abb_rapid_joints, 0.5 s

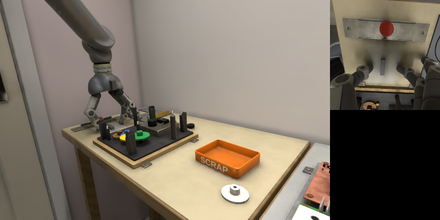R joints -31 28 -16 104 -5 57 8, 566 168 825, 0 0 -100, 98 -21 0, 63, tips 0 -44 176, 30 102 172, 0 42 178, -30 103 173. Torso joints 625. Camera 138 -383 1028, 79 56 -25, 57 -82 -7
MoveAbsJ [-31.1,28.4,-15.8,104.4,-4.9,56.6,7.5], vmax, fine, tool0;
g_MoveTo 63.4;
Set_thumb [0.0,-44.4,176.0];
Set_index [30.3,102.5,172.4];
Set_middle [0.0,42.3,178.3];
Set_ring [-30.3,102.7,172.9];
Set_torso [624.8];

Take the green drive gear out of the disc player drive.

g_MoveTo 72.6;
Set_thumb [0.0,-48.4,176.0];
Set_index [30.3,124.6,157.0];
Set_middle [0.0,46.3,178.3];
Set_ring [-30.3,124.4,156.5];
